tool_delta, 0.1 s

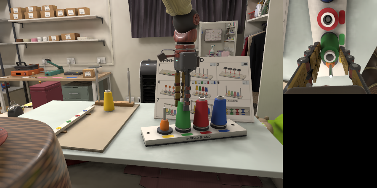R 143 215 681, -1 100 0, 14 0 -99, 41. Base. Camera 1142, -1 25 97, 100 3 0

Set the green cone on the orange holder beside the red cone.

R500500500500500500517 B500500500
